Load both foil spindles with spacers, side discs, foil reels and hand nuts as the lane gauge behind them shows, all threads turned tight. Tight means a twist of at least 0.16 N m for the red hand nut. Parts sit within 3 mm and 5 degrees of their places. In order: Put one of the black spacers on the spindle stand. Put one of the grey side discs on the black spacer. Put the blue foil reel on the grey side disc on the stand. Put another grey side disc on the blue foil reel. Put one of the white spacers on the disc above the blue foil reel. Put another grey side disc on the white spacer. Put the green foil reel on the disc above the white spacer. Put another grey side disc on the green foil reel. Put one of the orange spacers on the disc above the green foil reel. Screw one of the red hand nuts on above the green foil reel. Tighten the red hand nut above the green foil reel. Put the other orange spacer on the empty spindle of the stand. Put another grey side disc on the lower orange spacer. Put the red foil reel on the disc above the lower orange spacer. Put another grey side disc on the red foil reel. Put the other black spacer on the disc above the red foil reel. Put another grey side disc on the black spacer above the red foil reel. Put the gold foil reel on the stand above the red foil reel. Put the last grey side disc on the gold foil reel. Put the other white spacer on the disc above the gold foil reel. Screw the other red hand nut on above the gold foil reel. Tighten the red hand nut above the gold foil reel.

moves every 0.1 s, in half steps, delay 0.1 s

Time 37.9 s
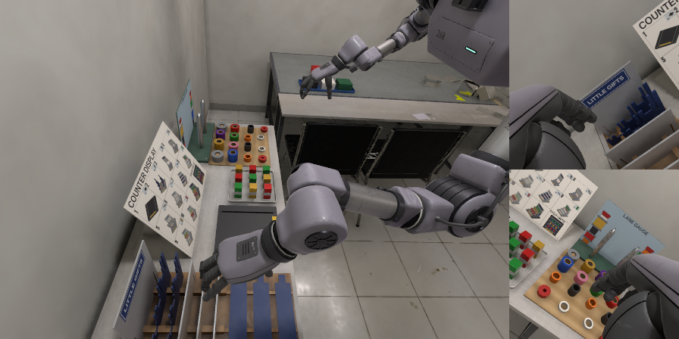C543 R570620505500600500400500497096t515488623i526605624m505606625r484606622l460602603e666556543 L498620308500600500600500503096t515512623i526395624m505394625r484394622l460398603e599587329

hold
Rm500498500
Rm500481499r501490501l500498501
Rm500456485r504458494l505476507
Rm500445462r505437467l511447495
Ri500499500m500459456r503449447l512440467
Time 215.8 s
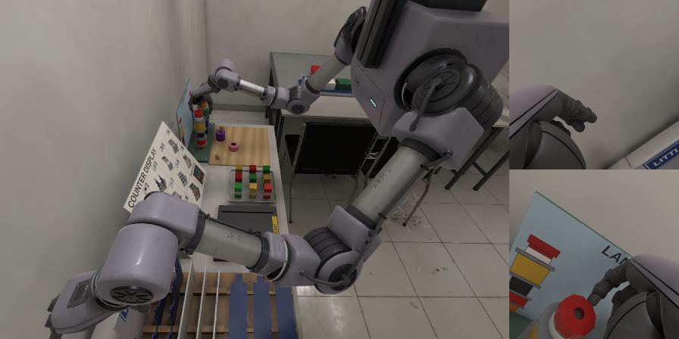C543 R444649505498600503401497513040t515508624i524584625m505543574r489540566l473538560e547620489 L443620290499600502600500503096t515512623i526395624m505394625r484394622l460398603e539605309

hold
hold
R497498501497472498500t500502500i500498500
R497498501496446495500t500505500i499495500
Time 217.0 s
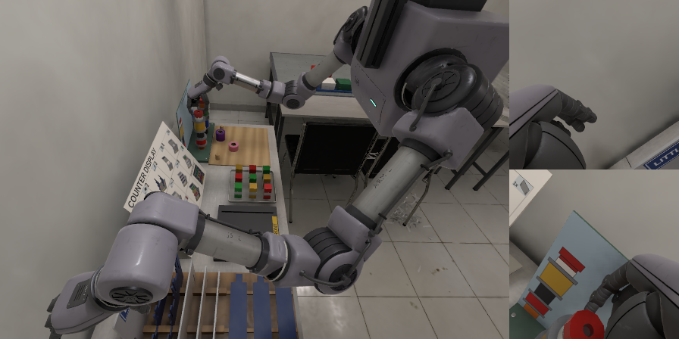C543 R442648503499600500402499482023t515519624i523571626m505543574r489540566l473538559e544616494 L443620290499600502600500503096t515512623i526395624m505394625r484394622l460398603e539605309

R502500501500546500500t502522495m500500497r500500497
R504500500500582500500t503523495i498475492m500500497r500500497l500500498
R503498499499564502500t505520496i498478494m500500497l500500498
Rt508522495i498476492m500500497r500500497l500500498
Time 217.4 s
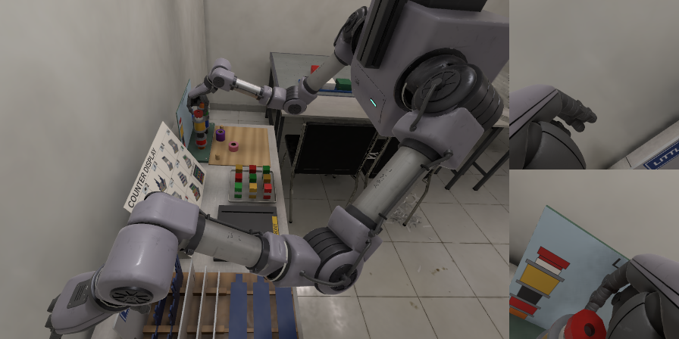C543 R443648503499600500402499518019t509522623i523570625m505543570r489540562l473538556e545619488 L443620290499600502600500503096t515512623i526395624m505394625r484394622l460398603e539605309

Rt511521495m500500497l500500498
R501500503501502498500t511522495m500500497r500501497l500501498
Rm500500497r500501497l500501498
hold
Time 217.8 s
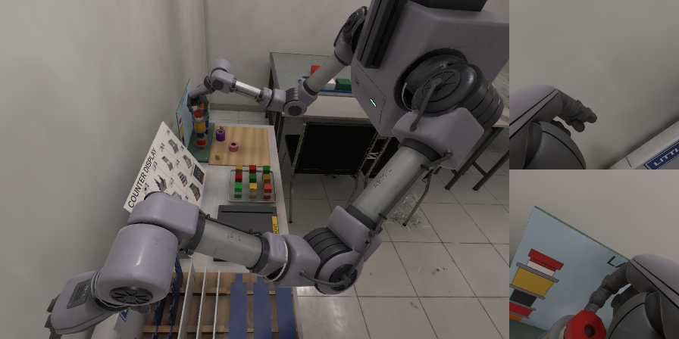C543 R443648503499600500403499523019t510522624i522569625m505543566r488541558l473538553e545620485 L443620290499600502600500503096t515512623i526395624m505394625r484394622l460398603e539605309

R502500501502508501500t511522494m500501498r500501498l500501498
R502500501500536500500
R503500499500562500500
R501500498500552500500
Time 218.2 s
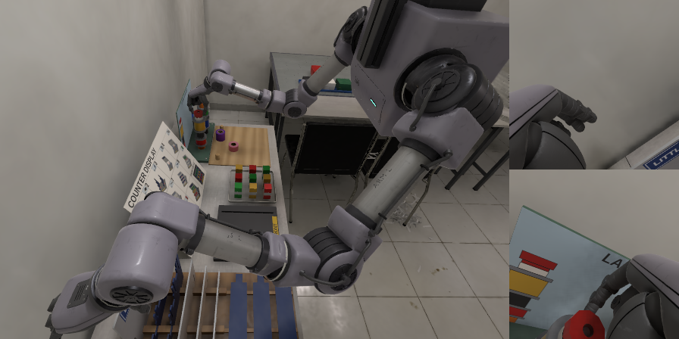C543 R443648504499600500407499537020t510522623i522569625m505544564r488542556l472539551e544620483 L443620290499600502600500503096t515512623i526395624m505394625r484394622l460398603e539605309

R500500493500524500500t512522495m500501499r500501500l500501500
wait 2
R498498492t510516497i498482495
Rt503505499i499494498
Rt500499500i500501500
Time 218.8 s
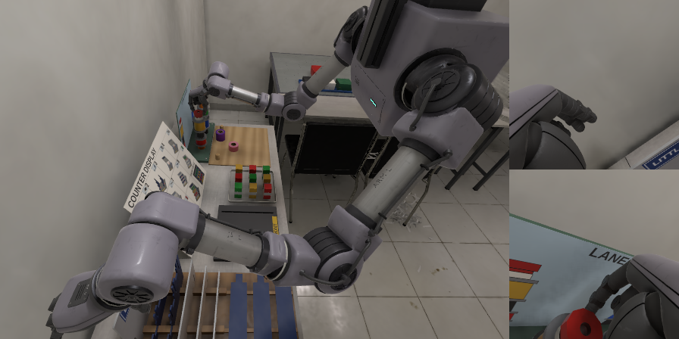C543 R443648504499600501415499552019t510523623i522569625m505545563r488543556l472540551e542621478 L443621290500600502600500503096t515512623i526395624m505394625r484394622l460398603e539605309

R497496494
R499484495t501499500
R501472498497500501500i500500499
R513464510494496503500t501498500i500502500
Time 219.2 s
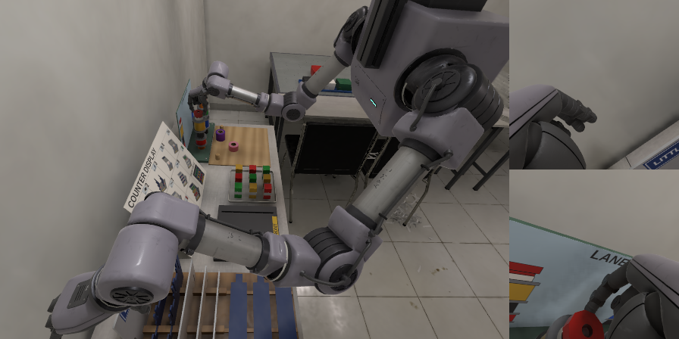C543 R443647503499600500415499552023t509520624i523572626m505545563r488543556l472540551e542620478 L444620290500600502600500503096t515512623i526395624m505394625r484394622l460398603e539605309

R530466524487492506500t502494500i500506500m500499504r500498503l500499502
R549480540479488509500t504491501i501510501m500499506r500498506l500499504
R557500545475484511500t504491501i501509501m500500506r500497507l500499504
R547530534479486509500m500500506r500499506l500499505
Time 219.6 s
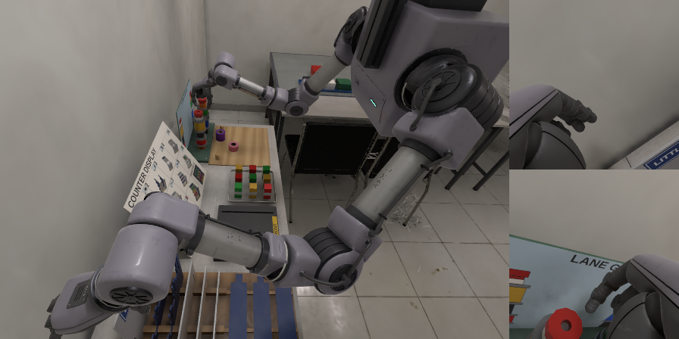C543 R448641507495600492412500548030t511515624i523577625m505544566r488541559l472539553e549620490 L443620290500600502600500503096t515512623i526395624m505394625r484394622l460398603e539605309

R528556519487492506500t502497500i500503500m500499505r500500504l500499504
R510568503494498503500m500499504l500499503
R501566498t501500500l500499502
R497544489m500500501r500500501
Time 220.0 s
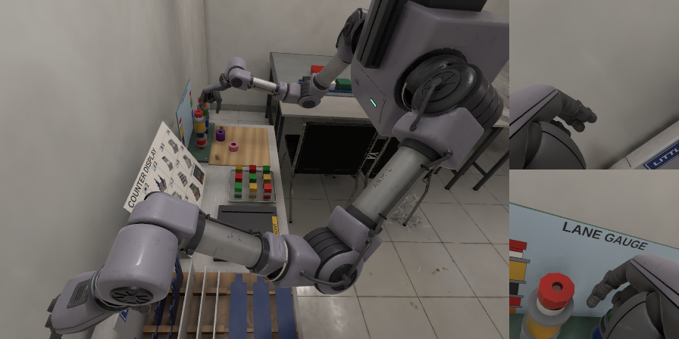C543 R455650512491598481409500542038t514510624i524583626m505543573r489540565l473538558e561619501 L443620290500600502600500503096t515512623i526395624m505394625r484394622l460398603e539605309

R497518482
R501504482
R510500487
R515500490
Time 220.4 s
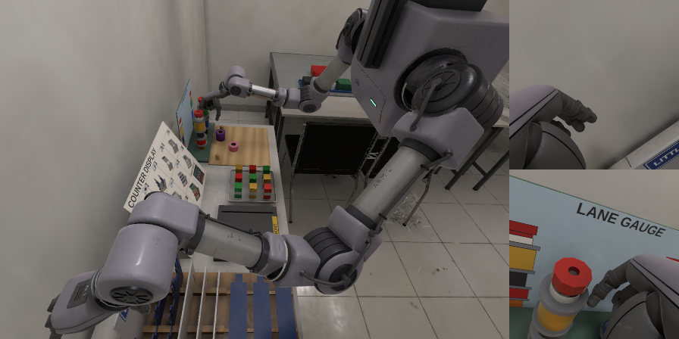C543 R455656509491598481410500543039t515510624i524583626m505543574r489540566l473537559e562621497 L443620290499600502600500503096t515512623i526395624m505394625r484394622l460398603e539605309

R516500493
R515498502
R516494512i500499499
R511472513i500499500
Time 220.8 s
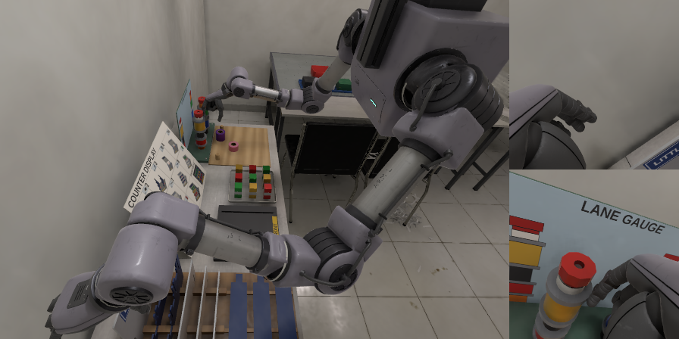C543 R458656508491598481410500543039t515510624i524584626m505543574r489540566l473537559e565622498 L443620290500600502600500503096t515512623i526395624m505394625r484394622l460398603e539605309

R503448506
R489428498503500499500
R474430489509500496500
R443454479518500492500
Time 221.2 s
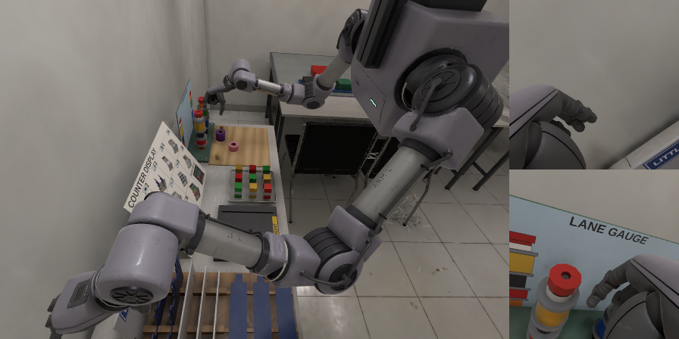C543 R459647509491598482410500543038t515510624i524583626m505543574r489540566l473537559e565619502 L443620290500600502600500503096t515512623i526395624m505394625r484394622l460398603e539605309

R421484466525500489500
R431512467522500490500
R456530477518500492500
R482538492
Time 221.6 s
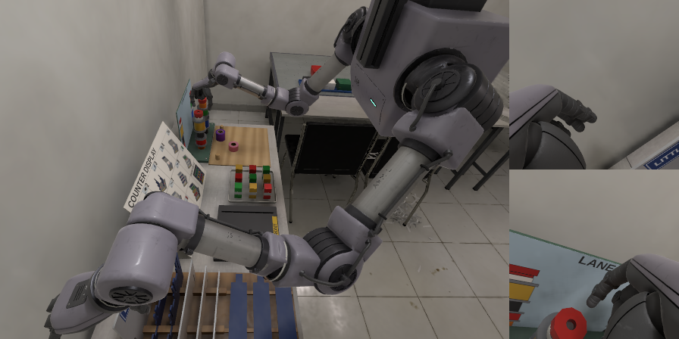C543 R446642504497600496410499543038t515510624i524583626m505543574r489540566l473537559e546620485 L443620290499600502600501503096t515512623i526395624m505394625r484394622l460398603e539605309

R493536496
R500522500
hold
hold
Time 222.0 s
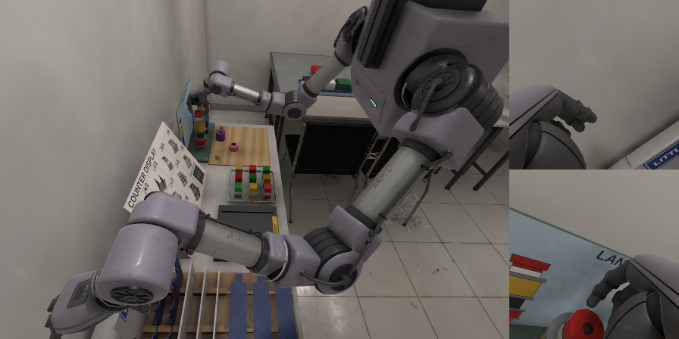C543 R443648503499600500410499543038t515510624i524583626m505543574r489540566l473537559e544621480 L443620290500600502600500503096t515512623i526395624m505394625r484394622l460398603e539605309

hold
hold
R507498495t500499500i500501500
R516498496500496500500
R524500507500482500500
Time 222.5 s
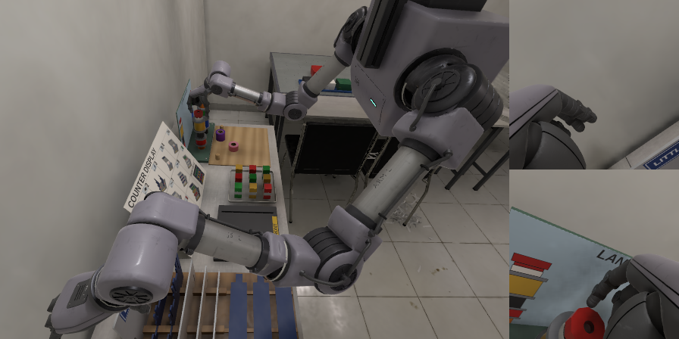C543 R444648503499600500410499543039t515509624i524583626m505543574r489540566l473537559e544621480 L443620290499600502600500503096t515512623i526395624m505394625r484394622l460398603e539605309

R529502526500470500500
R536502534500462500500
R545502530500460500500
R548502505498468499500
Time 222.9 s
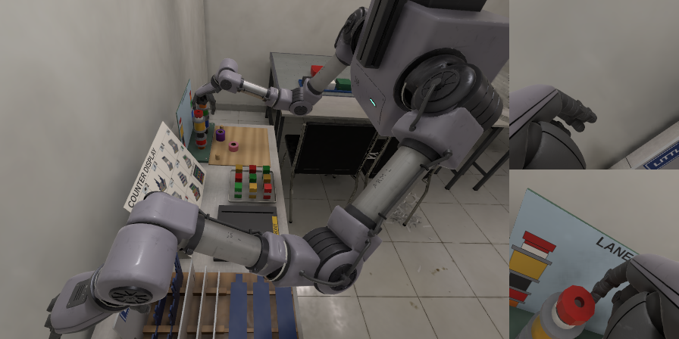C543 R450648508499600501402499522042t515509624i524588626m505543574r489540566l473537559e552621490 L443620290499600502600500503096t515512623i526395624m505394625r484394622l460398603e539605309

R544504479498478499500i499493500
R526504455i499492500
R507504432i498485500
R480508422i498483500
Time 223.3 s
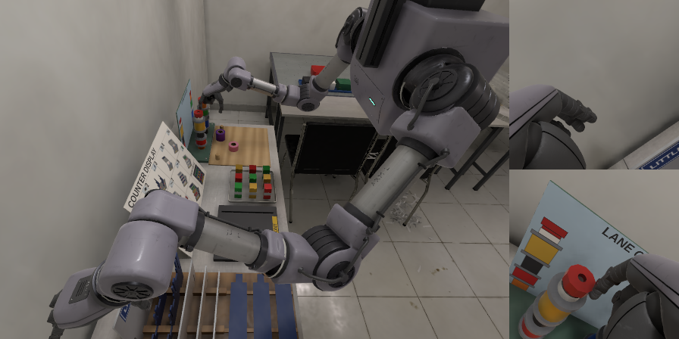C543 R457648509499600503401499513045t515509624i525595625m505543574r489540566l473537559e560621497 L443621292499600503600500502096t515512623i526395624m505394625r484394622l460398603e538605309

R502506485498500499500t500495500i498486500 B500500500
R509508484497496501500i499489500
hold
Ri500505501
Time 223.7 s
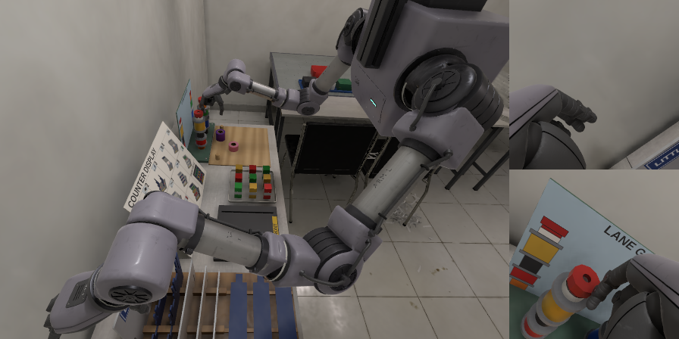C543 R458648506499600504402499519040t515505624i523577625m505543574r489540566l473537559e559622494 L444620290500600502600500503096t515512623i526395624m505394625r484394622l460398603e538605309

R496500500498494499500i501510501
Ri501513501
Ri501515500
Ri501515499
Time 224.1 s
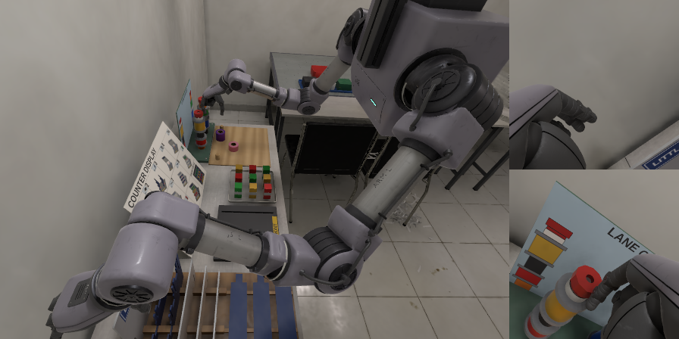C543 R458648506500600504401499516042t515504624i523579626m505543574r489540566l473537559e560622494 L443621291500600502600500503096t515512623i526395624m505394625r484394622l460398603e538605309

Ri501516498
Ri502516498
Ri502517498
R496498500i502517498
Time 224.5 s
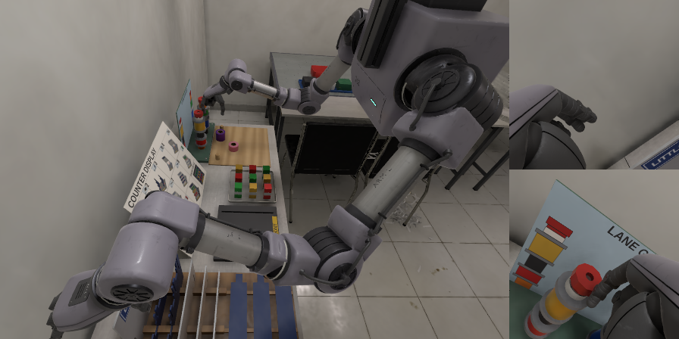C543 R459649507500600504401499516044t515504624i524583626m505543574r489540566l473537559e560622495 L443621291500600502600500502096t515512623i526395624m505394625r484394622l460398603e538605309

R505498503i502518498
R509498505i502518497
hold
hold
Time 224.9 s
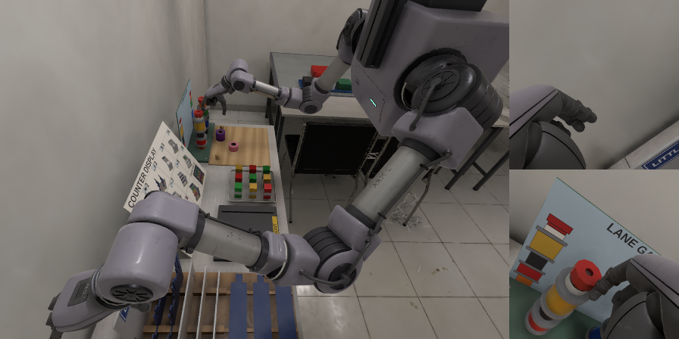C543 R460649507500600504401499516050t515503624i525594625m505543574r489540566l473537559e562622496 L443621291500600502600500502096t515512623i526395624m505394625r484394622l460398603e538605309

R496498500i501507499
Ri501506499
R493498500t501503500i500496501
R487496499t500505500i499493501
R484496495500496500500i499493501
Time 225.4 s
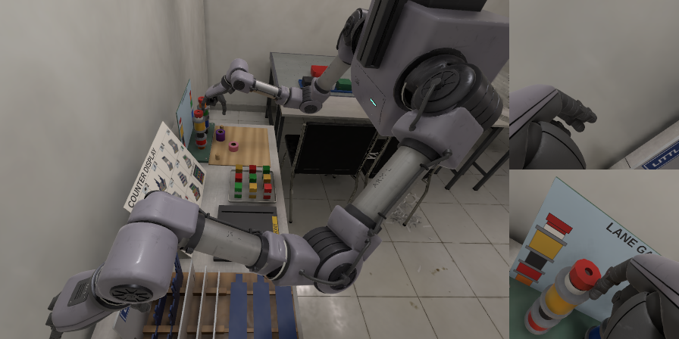C543 R460648508500600504401499516048t515505624i525592625m505543574r489540566l473537559e562622497 L443620291500600502600500502096t515512623i526395624m505394625r484394622l460398603e538605309

R489498491500490500500t500503500i500495500
R491500479500488500500
R492502458500492500500t501510500i500493500m500500499r500500499l500500499
R481502448t501500500i500504500m500500501r500499500l500500501
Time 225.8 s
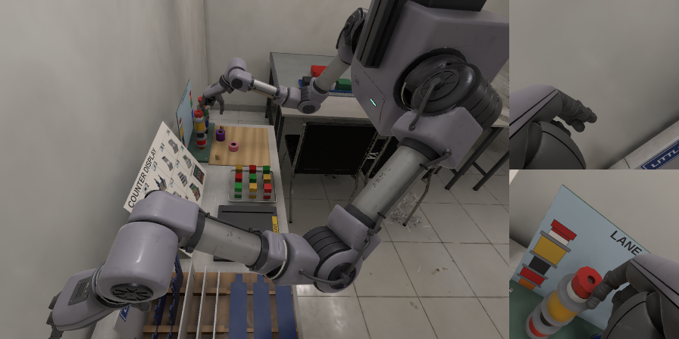C543 R458648506500600504401499510037t515509624i523578626m505543574r489540566l473537559e560622495 L443621291500600503600500502096t515512623i526395624m505394625r484394622l460398603e538605309

R462504453t500498500i501509500l500500501
R449502480i501513500m500500501r500500501
R445498512i501514500
R457498538i501512499l500500499
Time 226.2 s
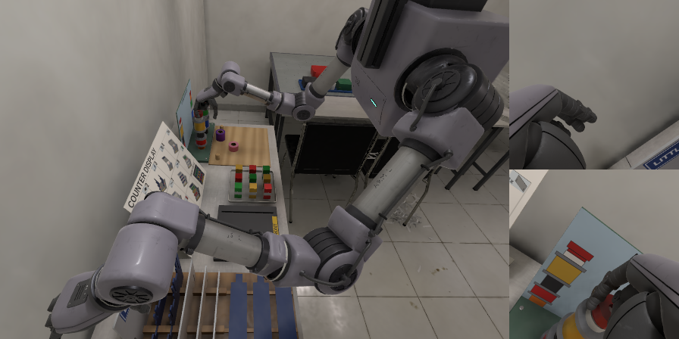C543 R451649497500600503400499509038t515509624i524581626m505543575r489540566l473537560e554623485 L443620290500600502600500503096t515512623i526395624m505394625r484394622l460398603e538605309

R480498555
R501500551i500499500
R514500536i500495501
R513500526i500494501
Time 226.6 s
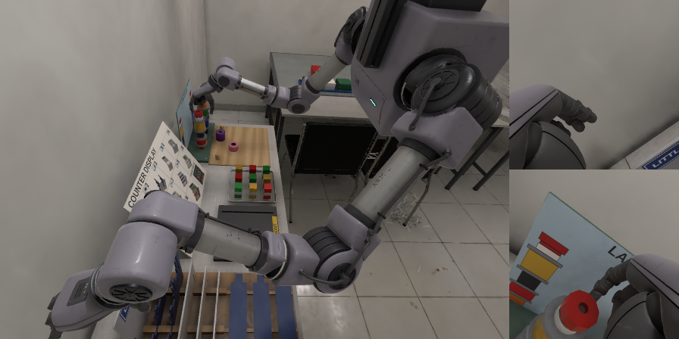C543 R448648507500600504400499509043t515508624i524589625m505543575r489540566l473537559e549620491 L443620291499600502600500502096t515512623i526395624m505394625r484394622l460398603e538605309

R501502526
R483502509i500497500
R463498465
R459498442
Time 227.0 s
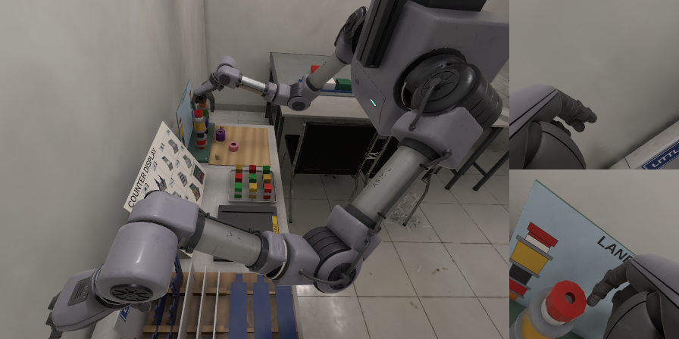C543 R446648510500600504400499509040t515508624i524584626m505543575r489540566l473537559e550618495 L443621291500600502600500502096t515512623i526395624m505394625r484394622l460398603e538605309

R476500461
R494500490
hold
hold
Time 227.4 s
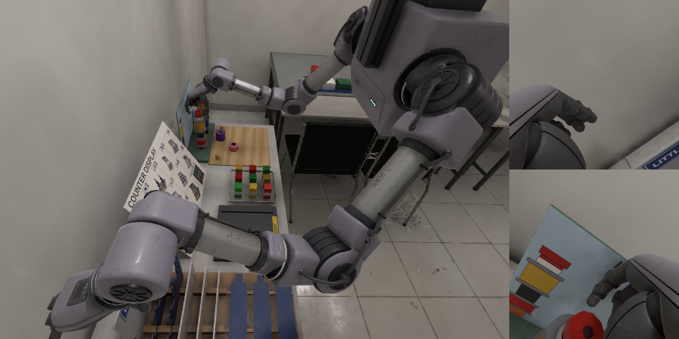C543 R442648503500600504400499509040t515508624i524584626m505543575r489540566l473537559e544619486 L443620291500600502600500502096t515512623i526395624m505394625r484394622l460398603e538605309

R498498499496470500500t500501500i500497500
R499496502493446500500t500505500i500494500
R499496506495456501500t500508500i499491500
Rt500510500i499490500
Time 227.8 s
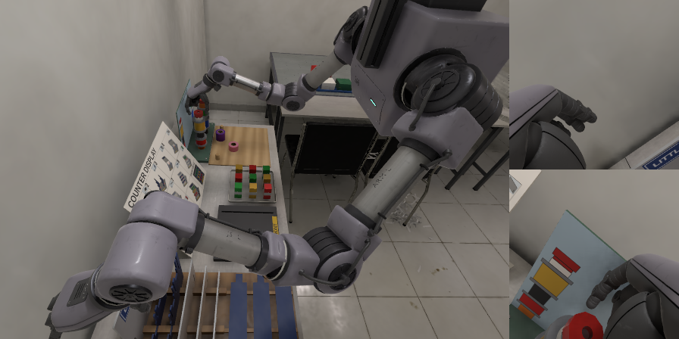C543 R442648503499600501401499486035t515511624i523580626m505543575r489540566l473537559e544617491 L443620291499600502600500502096t515512623i526395624m505394625r484394622l460398603e538605309

Rt500509500i499489500
Rt500508500i499489500
Rt501498500i500497500
Rt501507498i499491497m500500498r500500498l500500499
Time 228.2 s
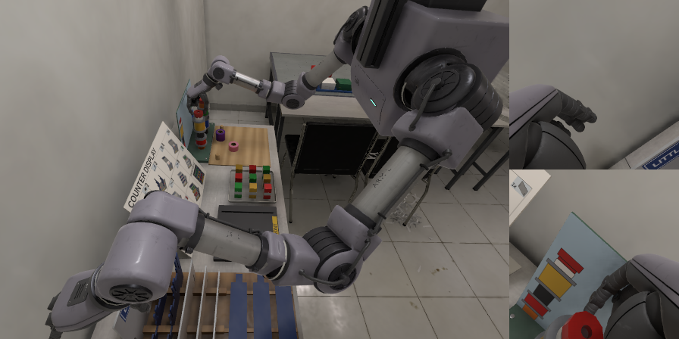C543 R442648503499600500402499483024t515517625i522570627m505543575r489540566l473537559e544616493 L443620291500600502600500502096t515512623i526395624m505394625r484394622l460398603e538605309

Rt502517496i499483494m500500497r500500497l500500498
R500500500500508500500t502525495i498478492m500500497r500500497l500500497
R502500501498546499500t502523495m500500497r500500497
R503500499498580499500t503525494i498476491m500500497r500500497l500500498
R501500498500564500500i498476492m500500497r500500497l500500498
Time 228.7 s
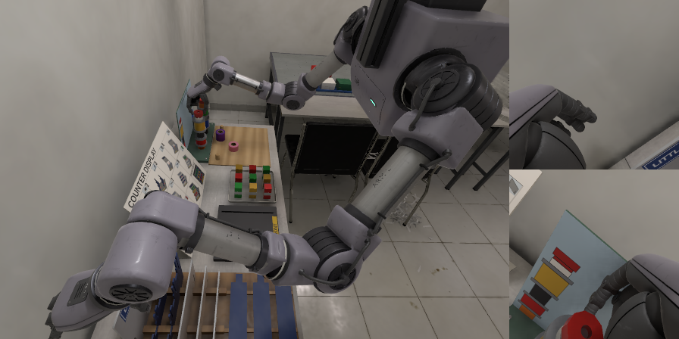C543 R442648503499600500400499496022t512519624i522568625m505544571r489540563l473537556e544617491 L443620291500600502600500502096t515512623i526395624m505394625r484394622l460398603e538605309

R500498500502528501500t509524495m500500497r500500497l500500498
R501498503t512523495m500500497r500501497l500501498
hold
R500500500501508498500t512524494m500500497r500501498l500501498
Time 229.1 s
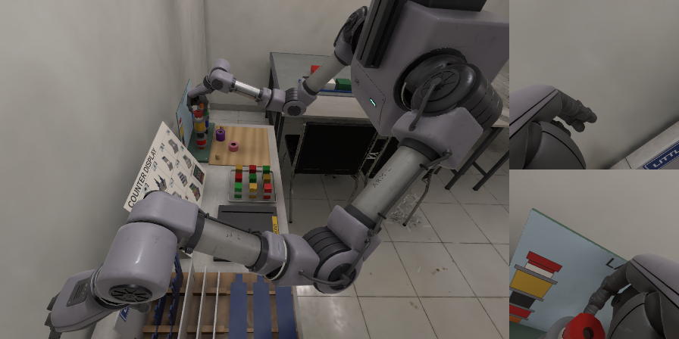C543 R442648503499600500403499524020t508520624i522567625m505544567r489541559l473538554e544620485 L443620291499600502600500502096t515512623i526395624m505394625r484394622l460398603e538605309

R500500500500536500500
R498500499500562500500t513524494m500501497r500501498l500501498
R497500498500550500500
hold
